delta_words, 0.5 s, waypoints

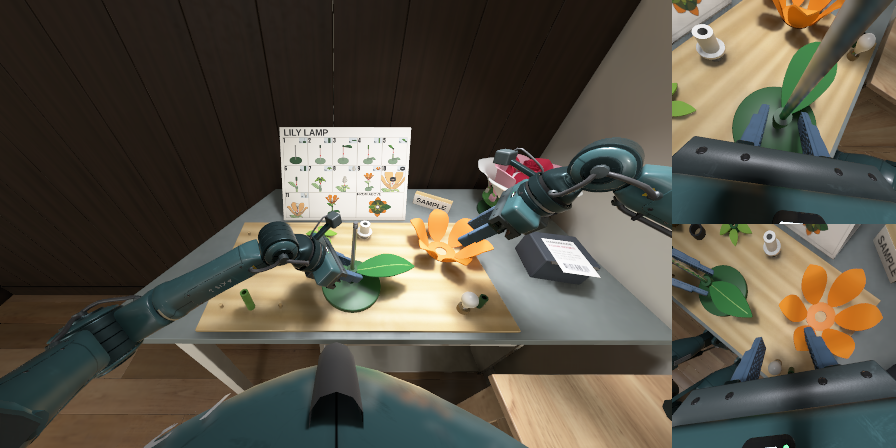R 282 324 337, -35 88 31, 64 -1 77, 55. L 37 434 321, 66 71 26, 38 -2 -92, 41. Base. Head 0 42. Camera 514, 0 67 74, 100 0 0

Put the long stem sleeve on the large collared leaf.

R right 0 L left 13 up 10 near 5 tipaway 0 open 2 B500500500
